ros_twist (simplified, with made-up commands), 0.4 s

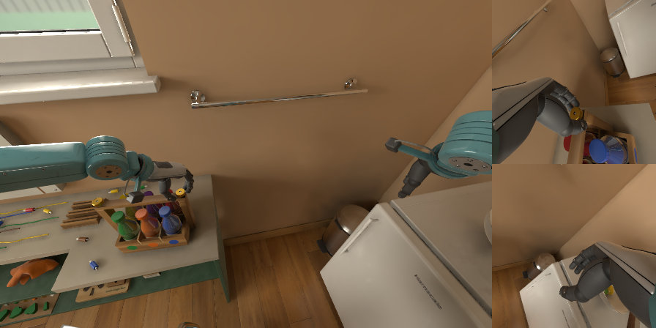R 467 -336 291, 0 0 -100, 77 -64 0, 40, tips 15 20 124, 21 74 126, 4 74 125. L 437 253 200, -1 1 -100, -82 57 1, 31, tips 15 -24 124, 21 -70 125, 4 -70 126. Base. Camera 126 12 643, 72 10 -69, 14 -99 0

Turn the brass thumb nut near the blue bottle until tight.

right_twist: {linear: {x: 0.000, y: 0.000, z: 0.000}, angular: {x: 0.00, y: 0.00, z: 0.00}}
right_gripper: {position: 0.040}
right_thumb: {thumb_x: 0.000, thumb_y: 0.000, thumb_z: 0.000}
right_index: {index_x: 0.000, index_y: 0.000, index_z: 0.000}
right_middle: {middle_x: 0.000, middle_y: 0.000, middle_z: 0.000}
left_twist: {linear: {x: 0.007, y: -0.002, z: 0.001}, angular: {x: 0.00, y: -0.01, z: 1.81}}
left_gripper: {position: 0.031}
left_thumb: {thumb_x: 0.000, thumb_y: 0.000, thumb_z: 0.000}
left_index: {index_x: 0.000, index_y: 0.000, index_z: 0.000}
left_middle: {middle_x: 0.000, middle_y: 0.000, middle_z: 0.000}
cmd_vel: {linear: {x: 0.000, y: 0.000}, angular: {z: 0.000}}
